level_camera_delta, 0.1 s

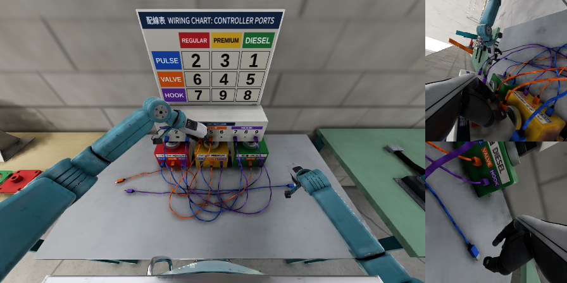R 386 599 331, 43 90 3, -7 0 100, 16, tips 15 25 124, 15 69 125, 7 43 74. L -53 419 419, 5 90 43, -99 0 12, 1, tips 17 -36 124, 17 -60 125, 6 -45 62. Base. Head 0 46. Camera 663, 0 72 70, 100 0 0

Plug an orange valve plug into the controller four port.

R500500500500500500501t500500500i500500500m500500499 L500500503500503500499t502474488i504526488m500500500 B500500500
